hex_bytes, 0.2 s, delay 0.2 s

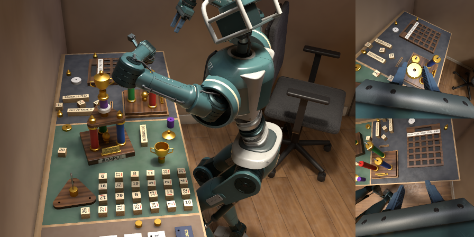R 24 927 1963, -45 88 -14, -29 0 96, 54. L -148 942 1608, -28 71 65, 92 0 40, 39. Base. Camera 1202, 2 60 80, 100 -4 0

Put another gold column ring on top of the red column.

8008008008008008008307149518457207F78C7FFF800800800
